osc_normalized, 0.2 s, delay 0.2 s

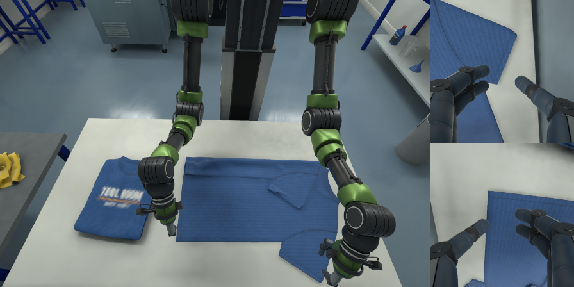R 653 -273 960, 0 0 -100, -97 -23 0, 34, tips 0 -26 146, 12 25 146, -12 25 147. L 764 208 958, 0 0 -100, 96 -28 0, 33, tips 0 26 145, 12 -24 147, -12 -25 147. Base. Camera 844 -125 1677, -58 -2 -81, -3 100 0

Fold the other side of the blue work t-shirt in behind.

[-0.004, 0.002, -0.107, 0.000, 0.000, 0.000, 0.46, 0.000, 0.000, 0.000, 0.000, 0.000, 0.000, 0.000, 0.000, 0.000, -0.004, 0.001, -0.105, 0.000, 0.000, 0.000, 0.47, 0.000, 0.000, 0.000, 0.000, 0.000, 0.000, 0.000, 0.000, 0.000, 0.000, 0.000, 0.000]
